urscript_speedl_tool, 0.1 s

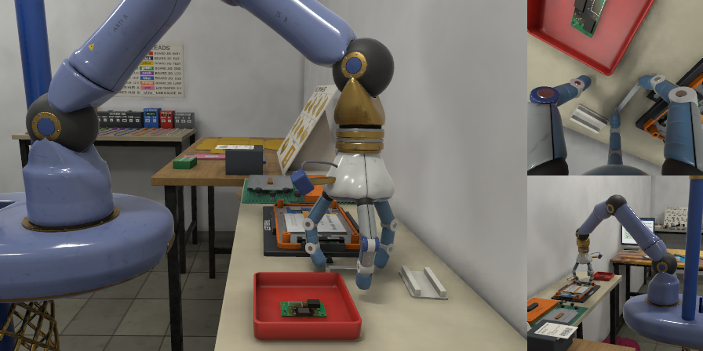R 123 224 472, 0 100 -9, 0 9 100, 78, tips 0 -47 147, 41 24 146, -41 23 146. Base. Camera 1047, 0 22 98, 100 -1 0

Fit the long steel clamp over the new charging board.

speedl(in_tool([0.000, 0.000, 0.000, 0.00, 0.00, 0.00]), a=5)
rq_move(114)
set_thumb([0.000, 0.000, 0.000])
set_index([0.000, 0.000, 0.000])
set_middle([0.000, 0.000, 0.000])
set_base([0.000, 0.000, 0.00])
